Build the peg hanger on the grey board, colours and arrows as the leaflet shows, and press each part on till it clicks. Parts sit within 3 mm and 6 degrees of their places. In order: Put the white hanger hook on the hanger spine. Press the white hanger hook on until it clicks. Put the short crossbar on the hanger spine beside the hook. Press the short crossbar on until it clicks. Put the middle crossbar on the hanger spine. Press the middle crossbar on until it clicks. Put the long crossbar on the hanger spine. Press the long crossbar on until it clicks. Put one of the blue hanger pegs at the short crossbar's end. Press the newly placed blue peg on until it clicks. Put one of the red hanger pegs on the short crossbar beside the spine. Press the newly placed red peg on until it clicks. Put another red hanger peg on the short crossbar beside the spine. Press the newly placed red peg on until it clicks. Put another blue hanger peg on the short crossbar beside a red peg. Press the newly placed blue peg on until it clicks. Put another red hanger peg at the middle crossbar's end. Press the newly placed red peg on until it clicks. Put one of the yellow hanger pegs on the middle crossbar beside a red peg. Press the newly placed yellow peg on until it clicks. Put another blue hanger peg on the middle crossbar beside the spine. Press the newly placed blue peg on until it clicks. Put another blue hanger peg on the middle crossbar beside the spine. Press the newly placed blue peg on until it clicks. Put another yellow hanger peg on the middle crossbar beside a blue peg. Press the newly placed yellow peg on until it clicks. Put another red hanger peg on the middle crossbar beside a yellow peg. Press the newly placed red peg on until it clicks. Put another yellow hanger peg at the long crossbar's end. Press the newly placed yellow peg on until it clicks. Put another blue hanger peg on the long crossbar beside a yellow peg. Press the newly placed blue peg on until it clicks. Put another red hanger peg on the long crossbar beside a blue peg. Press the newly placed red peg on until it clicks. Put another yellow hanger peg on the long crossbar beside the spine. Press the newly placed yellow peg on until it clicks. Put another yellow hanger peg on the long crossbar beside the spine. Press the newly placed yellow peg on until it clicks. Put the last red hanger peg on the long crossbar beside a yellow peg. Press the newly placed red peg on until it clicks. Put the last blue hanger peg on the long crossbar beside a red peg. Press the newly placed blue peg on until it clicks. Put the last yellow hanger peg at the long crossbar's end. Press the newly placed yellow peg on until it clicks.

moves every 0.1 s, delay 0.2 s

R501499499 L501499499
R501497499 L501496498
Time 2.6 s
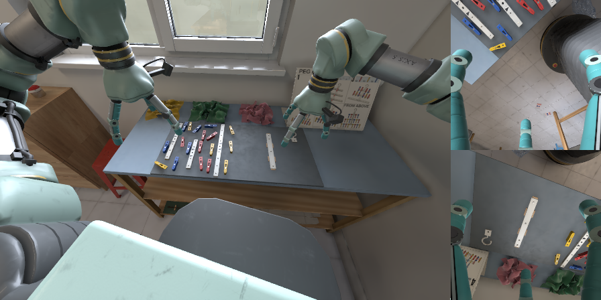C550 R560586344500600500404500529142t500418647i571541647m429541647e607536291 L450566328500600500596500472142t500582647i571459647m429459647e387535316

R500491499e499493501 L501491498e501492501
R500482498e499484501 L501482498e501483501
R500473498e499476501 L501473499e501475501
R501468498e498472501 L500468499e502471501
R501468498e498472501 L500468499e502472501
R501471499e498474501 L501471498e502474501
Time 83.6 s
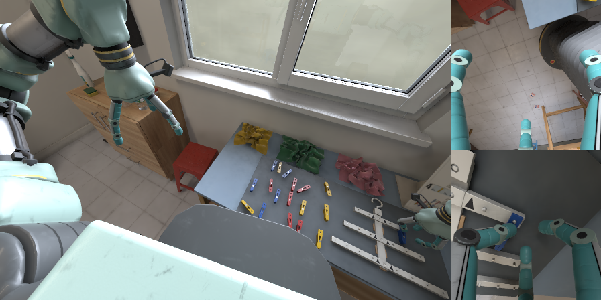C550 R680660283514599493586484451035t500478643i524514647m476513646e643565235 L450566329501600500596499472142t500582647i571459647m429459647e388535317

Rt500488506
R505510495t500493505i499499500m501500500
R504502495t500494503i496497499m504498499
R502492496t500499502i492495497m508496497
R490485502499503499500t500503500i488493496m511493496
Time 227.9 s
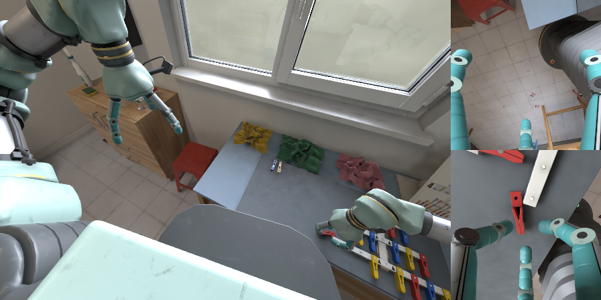C550 R593654281496600496430494429039t500472647i524514647m476514647e641569236 L450564328500600500596500472142t500582647i571459647m429459647e387534316

R492499494498547506500
R493502495499541506500
R495504496500532504500
R497504497500519503500
hold
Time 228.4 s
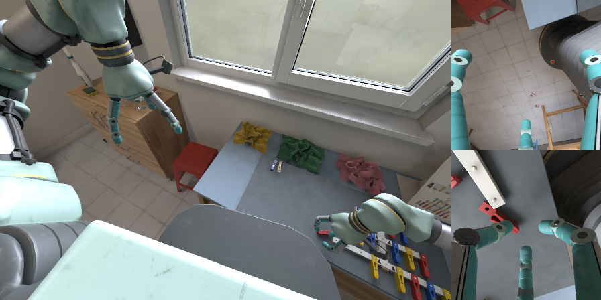C550 R590654279485599499401485492039t500472647i525514647m476514647e641572230 L450564328500600500596500472142t500582647i571459647m429459647e387534316

R499499500
hold
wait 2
R499503499
R499507499
R500512498
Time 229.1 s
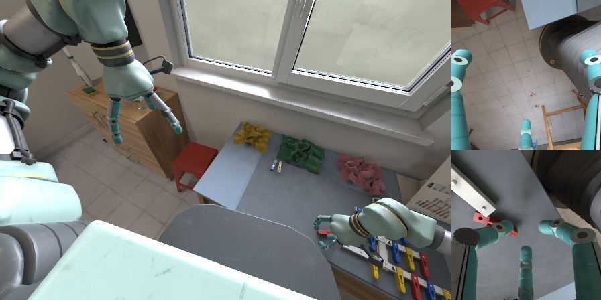C550 R589656279482598502402482509039t500472647i525514647m476514647e641573227 L450564328500600500596500472142t500582647i571459647m429459647e387534316

R500514499
R500511499
hold
R500500501
R500498504
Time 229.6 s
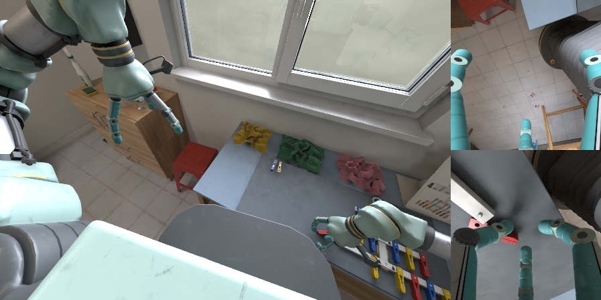C550 R589661279482598501402482508039t500472647i525514647m476514647e641575228 L450564328500600500596500472142t500582647i571459647m429459647e387534316

R500497505
R500497504e500497507
R500496504
R500495504
R500494505
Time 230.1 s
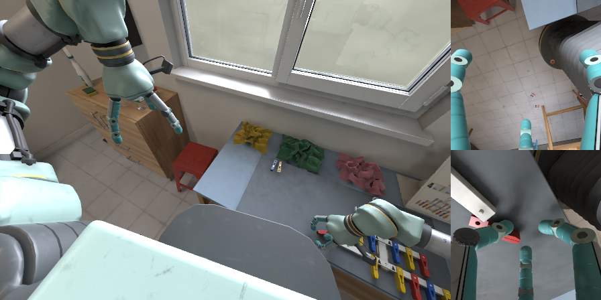C550 R589661281482598502402482509039t500472647i525514647m476514647e640575230 L450564328500600500596500472142t500582647i571459647m429459647e387534316

R500495505
R501496506
R501497506
R501497507
R500498508
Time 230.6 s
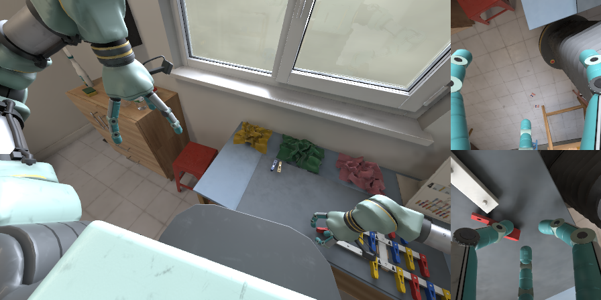C550 R589659283482598501402482508039t500473647i525514647m476514647e640574231 L450564328500600500596500472142t500582647i571459647m429459647e387534316

R500498507t500498500
R500497505
R500494501t500498500
R500491496
R499491491t500501500
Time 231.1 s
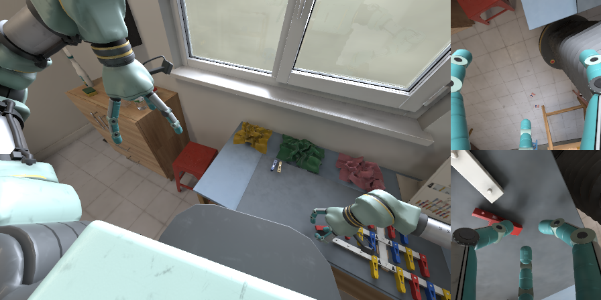C550 R589658286482598501402482509040t500472646i525514647m476514647e640574234 L450564328500600500596500472142t500582647i571459647m429459647e387534316

R499492489t500501500
hold
hold
R499499498
R499499499
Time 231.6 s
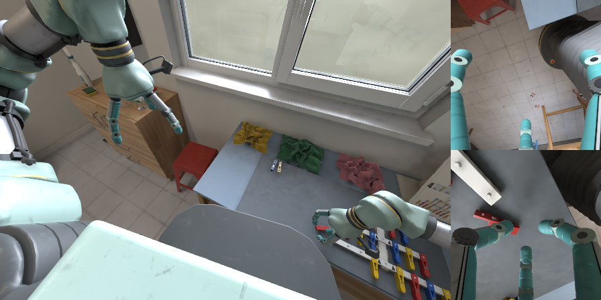C550 R589655284482598502402482509040t500472646i525514647m476514647e641573231 L450564328500600500596500472142t500582647i571459647m429459647e387534316

hold
R500500499
R500504498
R500508497
R499513497
R500514498
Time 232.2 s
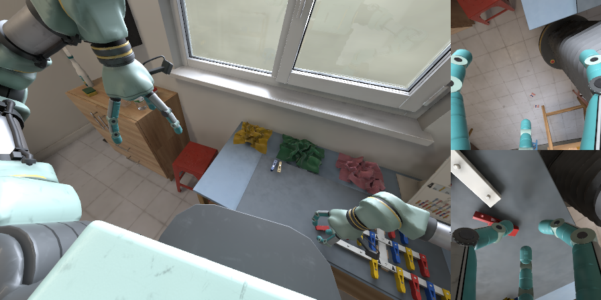C550 R589656283482598502402482508040t500472646i525514647m476514647e641573231 L450564328500600500596500472142t500582647i571459647m429459647e387534316

R500511499
R500505500
R499501501
R499499503
R500497505
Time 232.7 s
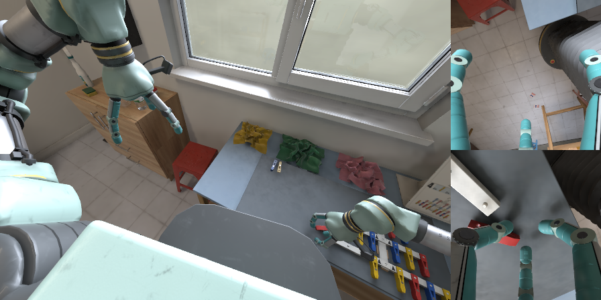C550 R589661283482598501402482508040t500472646i525514647m476514647e640575231 L450564328500600500596500472142t500582647i571459647m429459647e387534316

R500496505
R500495504
R500495504
R500495504
R501495505
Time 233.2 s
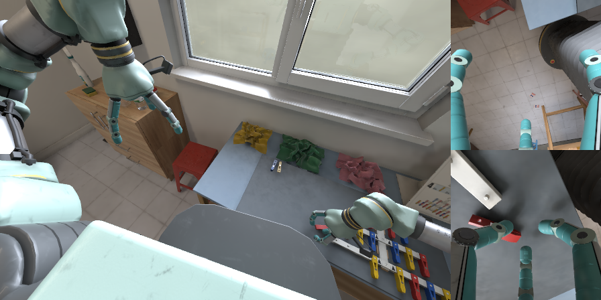C550 R589660285482598501402482509040t500472646i525514647m476514647e640576233 L450564328500600500596500472142t500582647i571459647m429459647e387534316

R501496506
R500496507
R500497507
R500498507
R500498506
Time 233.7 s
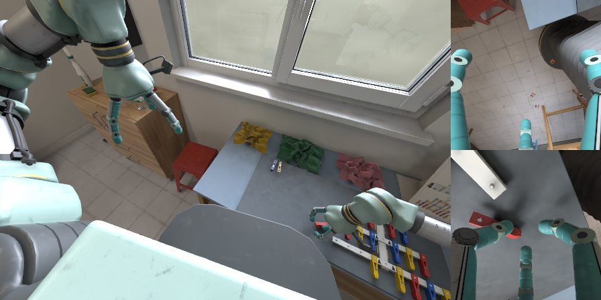C550 R590659288482598502402482508039t500472646i525514647m476514647e640575234 L450564328500600500596500472142t500582647i571459647m429459647e387534316

R500497506
R499493504t500499501
R499489502t500499501
R499489500
hold
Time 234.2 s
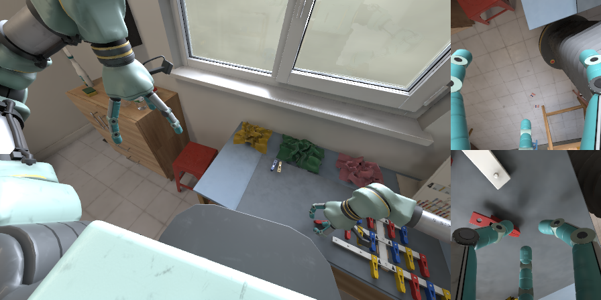C550 R590657291482598501402482509040t500472647i525514647m476514647e639575237 L450564328500600500596500472142t500582647i571459647m429459647e387534316

hold
hold
R500499499
R500499499500498499500t500502500i499500500m501499500
R501495499500491498500t500505498i495498498m505497498
R502492500500481497500t500502500i498499500m501499500
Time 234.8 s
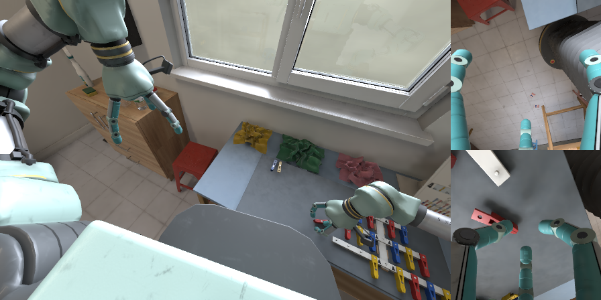C550 R590655291482598502402482508040t500472647i524514647m476514647e640574236 L450564328500600500596500472142t500582647i571459647m429459647e387534316

R504492501501469496500e499488516
R506495501501459495500e498489519
R507497501502454494500e498489518
R507499501503452494500
R506499501504452494500
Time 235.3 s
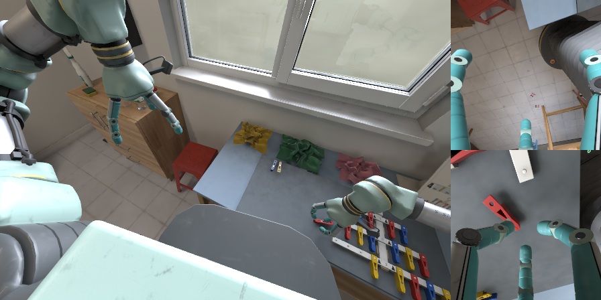C550 R592653291488599497406488469036t500474647i523513646m478513647e640571240 L450564328500600500596500472142t500582647i571459647m429459647e387534316

R507499500505452494500
R507501500506453495500
R507504500506454497500
R506510499505460498500
R505513500504468498500e500500501 L500499499
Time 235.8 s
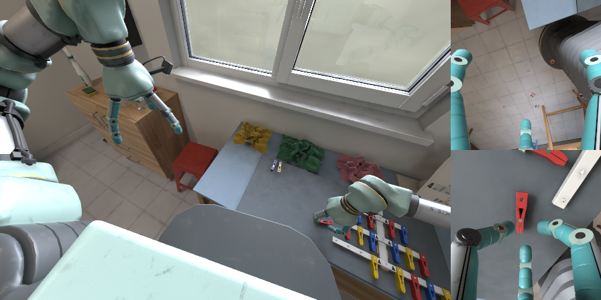C550 R595654292499600499451499413036t500474647i523513647m477513647e639567244 L450564328500600500596500472142t500582647i571459647m429459647e387534316

R503510499503481499500e499499503
Re499499503
R499500499
R499499499500500500500
hold
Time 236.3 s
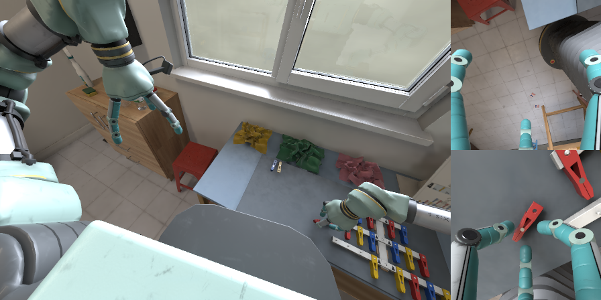C550 R597658292500600504486504401036t500474647i523513647m477513647e639567244 L450565328500600500596500472142t500582647i571459647m429459647e387534316

R500500499t500505500i496498500m504498500
R499506499t500506500i491495500m505497500
R499512499t500506500i496498500
R499513499t500506500i495497500m505497500
R500510499500501500500t500502499i498499499m502499499
R500505499t500505497i494496497m506497497
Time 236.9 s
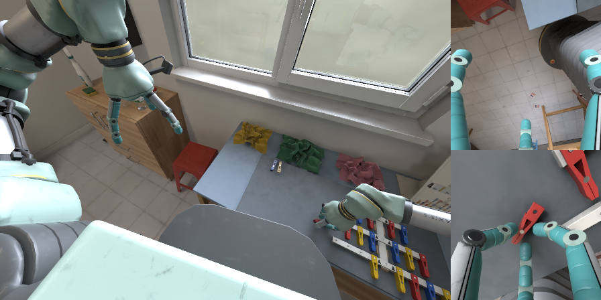C550 R597661292500600503486503401024t500480647i517510647m482510647e639568245 L450565328500600500596500472142t500582647i571459647m429459647e387534316

Rt500508496i491494495m509494495
Rt500509496i490494495m510494495
Rm507494497
R500497499m505495497
R500494499i498494498m503495498
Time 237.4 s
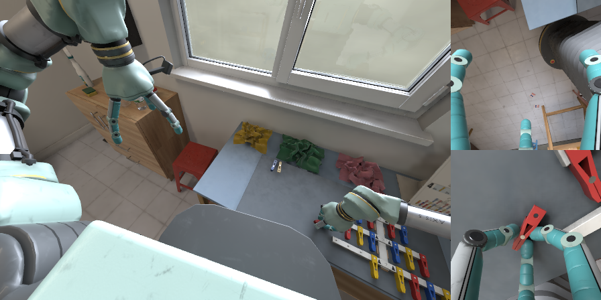C550 R597663292500600503485503401012t500483646i509508644m490508644e639570245 L450565328500600500596500472142t500582647i571459647m429459647e387534316

R500489499
R501483498500498500500
R505479491501491500500i497495498
R512478482501481500500
R520484469501469500500
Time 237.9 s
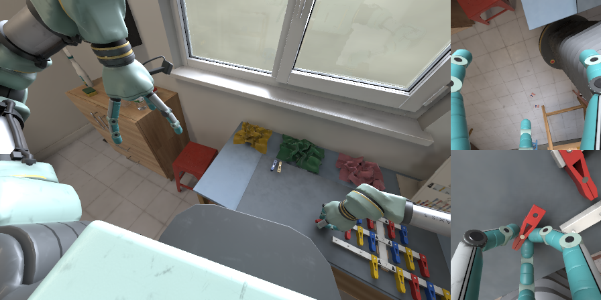C550 R597659292500600503486503401011t500482646i508508643m491508644e639568244 L450565328500600500596500472142t500582647i571459647m429459647e387534316

R526491460502459500500
R530497455502454500500
R531500454502452501500
R530502455501452501500
R529506456501454501500
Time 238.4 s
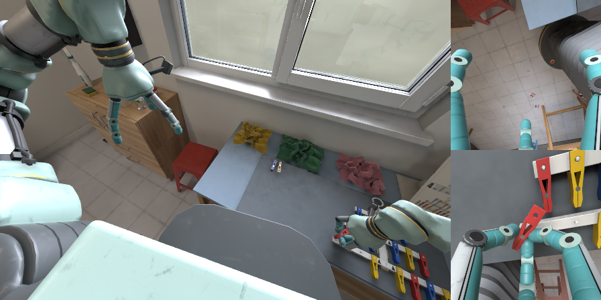C550 R607654277498600506539506408011t500482646i508508643m491508644e643561226 L450564328500600500596500472142t500582647i571459647m429459647e387534316

R525510462501460501500
R520513470501468501500
R512510482501480501500
hold
hold
